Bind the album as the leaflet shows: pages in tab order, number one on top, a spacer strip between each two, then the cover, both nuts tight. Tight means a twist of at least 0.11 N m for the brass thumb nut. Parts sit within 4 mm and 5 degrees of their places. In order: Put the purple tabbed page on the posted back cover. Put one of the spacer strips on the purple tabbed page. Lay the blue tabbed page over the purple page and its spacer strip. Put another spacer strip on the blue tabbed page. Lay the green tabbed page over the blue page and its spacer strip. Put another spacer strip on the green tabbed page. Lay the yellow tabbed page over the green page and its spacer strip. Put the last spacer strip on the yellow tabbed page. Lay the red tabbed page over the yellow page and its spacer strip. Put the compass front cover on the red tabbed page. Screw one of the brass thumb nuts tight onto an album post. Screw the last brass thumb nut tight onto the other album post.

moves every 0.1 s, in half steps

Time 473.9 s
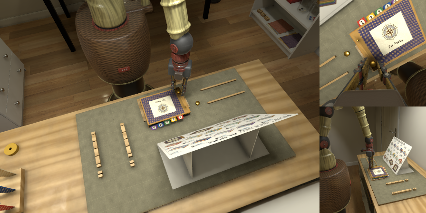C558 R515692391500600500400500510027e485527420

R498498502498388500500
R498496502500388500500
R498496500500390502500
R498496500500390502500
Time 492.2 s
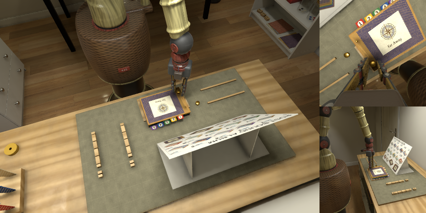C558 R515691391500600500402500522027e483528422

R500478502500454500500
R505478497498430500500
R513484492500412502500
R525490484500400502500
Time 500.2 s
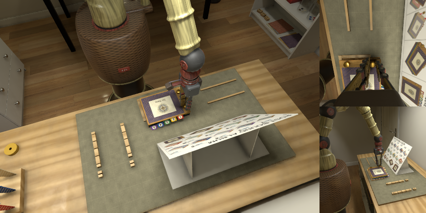C558 R522691370500600500532500405018e485533413

R498506502
hold
R498496502
hold
hold
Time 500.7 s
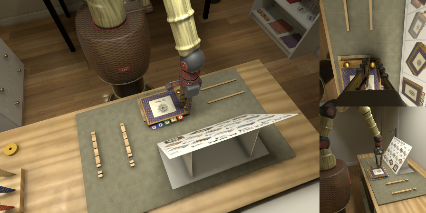C558 R522691370500600500532500405018e485534412

hold
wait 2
R496496501500504500500
R496496501500522498500
R496496501500546498500
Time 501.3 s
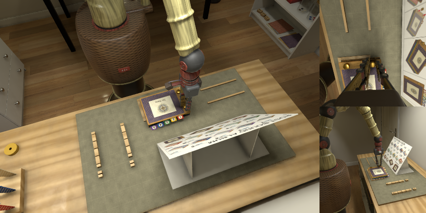C558 R522691370501600500523500403018e485534412

R496496501502578500500
R498496502502602500500
R498496502502616500500
R497496504502614498500
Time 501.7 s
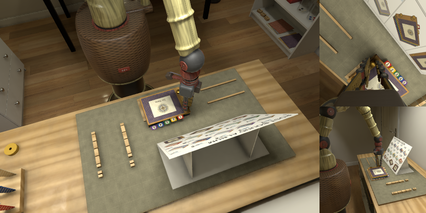C558 R522691370500600499455499411018e485534412

R497496504502588498500
R497496504502560498500
R497496504502544498500
R497496504502540498500
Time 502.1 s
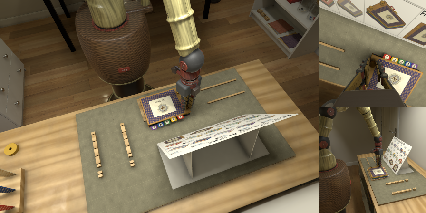C558 R522691370500600499422500437018e485534412

R497496504502538498500
R497496504502544498500
R497496504502570498500
R499496504502596498500
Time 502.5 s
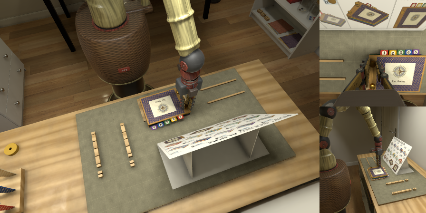C558 R522691370500600499404499473018e485534412

R499496504502614498500
R499496504503618496500
R497496504501618496500
R498496502500618498500
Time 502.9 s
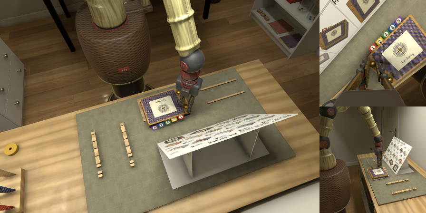C558 R522691370500600500413500550018e485534412

R498496502500618498500
R500496502500618498500
R500496502500618498500
R500496500500618498500
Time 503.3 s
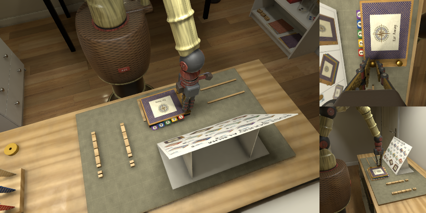C558 R522691370500600500477500597018e485534412

R500496500500620498500
R500496500500612498500
R500496500500580498500
R500496500500546498500
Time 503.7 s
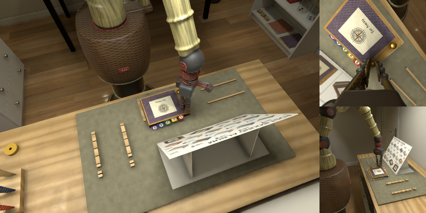C558 R522692370500600500541499591018e485534412

R498496500500526500500
R498496500500520500500
R498496500500518500500
R498496500498518500500
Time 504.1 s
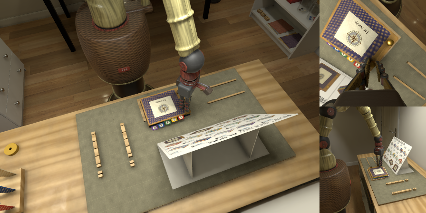C558 R522692370500600500554500584018e485534412

hold
R498496502
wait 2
R498496502498500500510
hold
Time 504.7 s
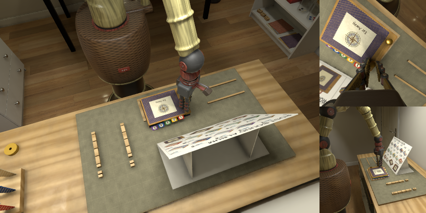C558 R522692370500600500557500582018e485534412

hold
R498496502500500500500
hold
hold
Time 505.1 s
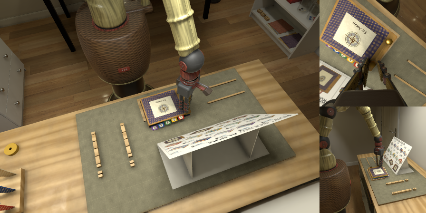C558 R522691370500600500557500582028e485534412

R498498502500488500500
R498498502498468500500
R498496502498440500500
R498496502498414500500
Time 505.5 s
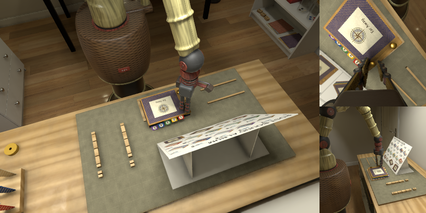C558 R522692370500600500531500595028e485534412

R498496502500396500500
R498496502500390500500
R498496500500388500500
R498496502498388502500
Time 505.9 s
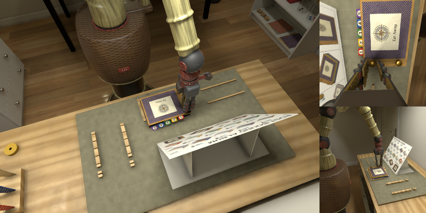C558 R522692370501600500458500591028e485534412

R498496502498388502500
R498496502498390500500
R498496500500390500500
R496496499500388500500
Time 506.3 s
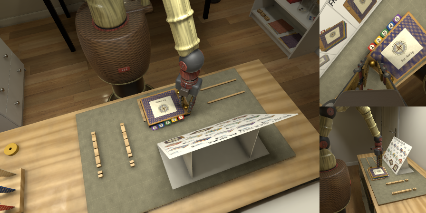C558 R522691370500600500407500536028e485534412

R498496502500388500500
R498498502498388500500
R498498502498388500500
R498496502498388500500
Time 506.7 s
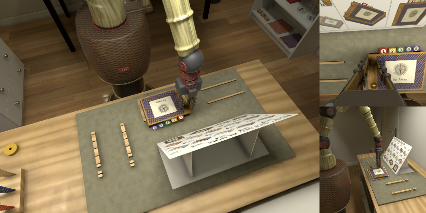C558 R522692370501600500408501461028e485534412

R498496502498390502500
R498496502498390502500
R498496502500388500500
R498496502500388500500
